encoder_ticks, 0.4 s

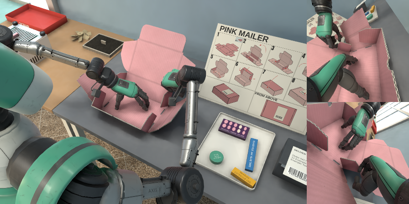R joints 52 27 -26 90 63 -80 -63, 606 -129 70, 38 -4 -93, 10 100 0, 5, tips 18 33 107, 18 62 108, 6 43 75, -10 40 66, -22 39 60. L joints 105 39 -112 106 81 -31 9, 495 9 14, 3 -3 -100, -47 88 -4, 96, tips 15 14 122, 21 -106 124, 4 -106 125, -13 -107 122, -28 -104 102. Torso joints 194. Base. Camera -38 -479 783, 57 40 -72, 54 -84 -5
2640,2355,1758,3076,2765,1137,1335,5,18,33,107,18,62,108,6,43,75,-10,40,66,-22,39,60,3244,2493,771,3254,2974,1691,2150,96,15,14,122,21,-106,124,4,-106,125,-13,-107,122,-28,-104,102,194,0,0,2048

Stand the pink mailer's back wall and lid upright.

2530,2425,1771,3246,2736,1211,1351,4,18,33,107,19,59,107,5,43,74,-10,40,66,-21,39,60,3225,2472,761,3223,2988,1689,2134,89,16,-2,127,22,-106,124,2,-111,126,-13,-107,121,-28,-105,102,193,0,0,2048
